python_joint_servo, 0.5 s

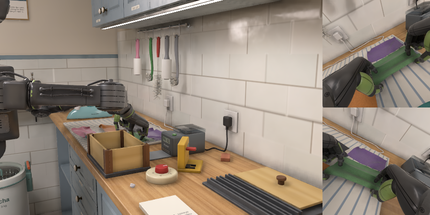R joints 87 25 -99 87 -130 59 -90, 602 -43 31, 5 24 -97, 99 -15 1, 11, tips 15 28 124, 16 65 126, 6 43 74, -10 40 66, -22 39 60. L joints 58 29 -54 84 48 -65 40, 612 98 30, -2 -25 -97, -99 15 -2, 22, tips 15 -21 124, 15 -72 125, 7 -43 74, -10 -40 66, -21 -39 60. Torso joints 435. Base. Camera -85 -1236 406, 56 81 -17, 82 -57 -1
right.servo_j([1.513, 0.433, -1.736, 1.521, -2.267, 1.028, -1.568])
right.gripper.move(0.011)
right.move_thumb(0.015, 0.028, 0.124)
right.move_index(0.016, 0.065, 0.126)
right.move_middle(0.006, 0.043, 0.074)
right.move_ring(-0.010, 0.040, 0.066)
right.move_little(-0.022, 0.039, 0.060)
left.servo_j([1.013, 0.499, -0.941, 1.471, 0.832, -1.142, 0.698])
left.gripper.move(0.022)
left.move_thumb(0.015, -0.021, 0.124)
left.move_index(0.015, -0.072, 0.125)
left.move_middle(0.007, -0.043, 0.074)
left.move_ring(-0.010, -0.040, 0.066)
left.move_little(-0.021, -0.039, 0.060)
torso.move(0.435)
base.move(0.000, 0.000, 0.000)

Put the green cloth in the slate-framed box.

right.servo_j([1.506, 0.426, -1.735, 1.497, -2.245, 1.018, -1.588])
right.gripper.move(0.012)
right.move_thumb(0.015, 0.028, 0.125)
right.move_little(-0.021, 0.039, 0.060)
left.servo_j([1.030, 0.479, -0.944, 1.425, 0.862, -1.170, 0.675])
left.gripper.move(0.021)
left.move_thumb(0.015, -0.022, 0.124)
